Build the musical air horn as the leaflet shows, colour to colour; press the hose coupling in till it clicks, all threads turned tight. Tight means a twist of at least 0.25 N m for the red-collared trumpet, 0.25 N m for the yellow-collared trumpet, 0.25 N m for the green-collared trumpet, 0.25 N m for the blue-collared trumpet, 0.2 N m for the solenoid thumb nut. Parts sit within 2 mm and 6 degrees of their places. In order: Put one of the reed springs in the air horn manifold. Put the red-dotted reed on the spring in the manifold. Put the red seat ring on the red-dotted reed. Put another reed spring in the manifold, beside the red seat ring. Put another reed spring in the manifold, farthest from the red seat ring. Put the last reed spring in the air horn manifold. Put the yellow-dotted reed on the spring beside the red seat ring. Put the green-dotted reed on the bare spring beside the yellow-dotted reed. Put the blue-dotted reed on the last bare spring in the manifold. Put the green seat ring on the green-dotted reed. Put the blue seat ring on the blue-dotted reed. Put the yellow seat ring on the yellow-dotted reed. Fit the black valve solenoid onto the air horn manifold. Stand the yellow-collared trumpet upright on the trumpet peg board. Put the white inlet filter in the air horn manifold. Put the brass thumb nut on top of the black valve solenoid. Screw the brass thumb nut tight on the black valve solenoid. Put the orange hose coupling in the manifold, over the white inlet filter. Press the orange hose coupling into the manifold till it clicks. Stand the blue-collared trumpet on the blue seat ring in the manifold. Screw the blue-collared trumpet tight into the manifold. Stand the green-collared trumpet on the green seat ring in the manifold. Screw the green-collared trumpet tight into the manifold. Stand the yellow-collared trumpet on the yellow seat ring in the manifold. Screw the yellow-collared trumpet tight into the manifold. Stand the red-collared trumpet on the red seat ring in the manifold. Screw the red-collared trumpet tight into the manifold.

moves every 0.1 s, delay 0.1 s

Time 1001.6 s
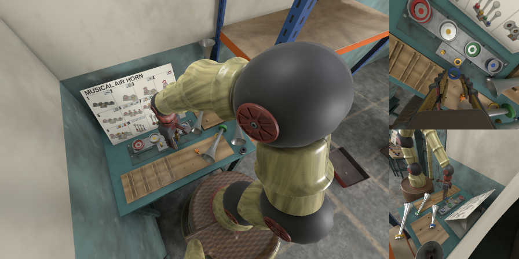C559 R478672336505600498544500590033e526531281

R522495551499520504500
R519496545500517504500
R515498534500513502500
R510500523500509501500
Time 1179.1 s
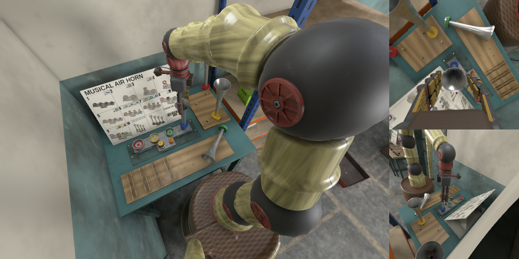C559 R488637366500600500486500401071e532526280

hold
hold
hold
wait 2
R501487499500500500460
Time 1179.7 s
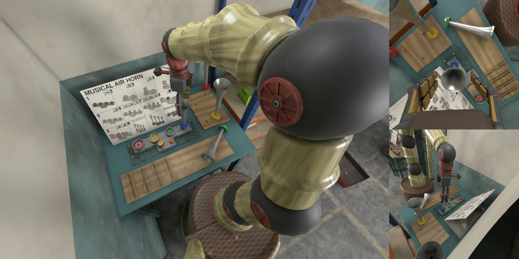C559 R487637366500600500486500401091e532526281

R503476497501498500460
R512471486504490498460
R522476472507481495500
R530489463510474492500
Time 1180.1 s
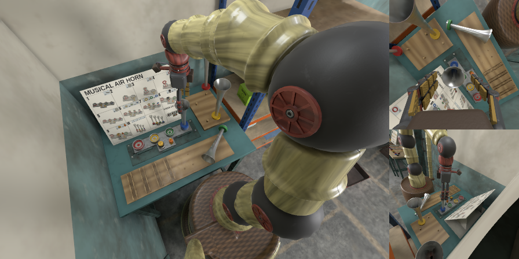C559 R489630363501600502491502400090e535525275

R535504463510470490460
R537517472510469488467
R538523482509469487500
R539530491508470485500
